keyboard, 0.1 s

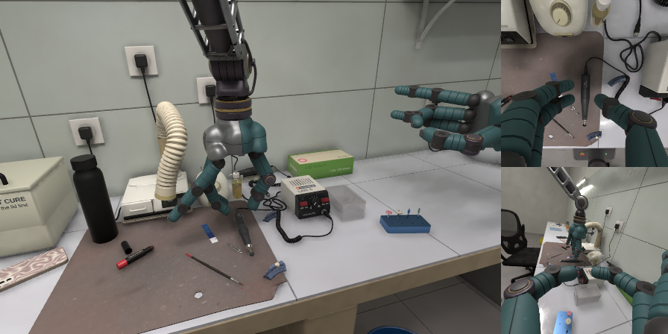R 391 174 630, -99 7 9, 7 -21 97, 27, tips 0 -29 208, 37 164 207, 0 26 210, -37 164 207. L -46 357 624, -1 100 3, 97 0 24, 44, tips 0 38 232, 37 -35 234, 0 -35 234, -37 -164 207. Camera 1198, -2 38 93, 100 4 0

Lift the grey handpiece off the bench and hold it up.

R> x1 L> f5 x8 thumb 0 -1 0 index 0 1 0 middle 0 1 0
